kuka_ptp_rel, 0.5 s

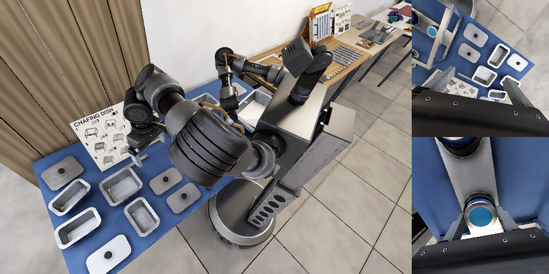R joints 95 -6 -118 128 -64 -14 -31, 303 -43 75, 0 0 -100, 95 -33 1, 66. L joints -11 140 23 115 -69 44 139, 401 422 432, 0 0 -100, 0 100 0, 110. Torso joints 745. Base. Camera 81 664 987, 27 -56 -78, -85 -51 7

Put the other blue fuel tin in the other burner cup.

R: PTP_REL {A1 0.16, A2 0.13, A3 0.16, A4 0.06, A5 0.02, A6 0.27, A7 -0.11}
R: GRIP(86.3)
L: PTP_REL {A1 0.03, A2 -0.01, A3 0.01, A4 0.05, A5 0.00, A6 -0.01, A7 0.04}
